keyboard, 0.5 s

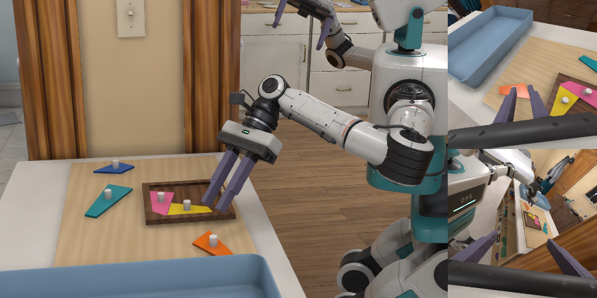R 213 293 1704, -30 52 -80, -90 -43 6, 128. L -12 521 1079, -48 75 -47, -70 0 71, 30. Base. Camera 1427, 0 35 94, 100 -1 0

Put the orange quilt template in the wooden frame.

L> d6 f24 s28 q9
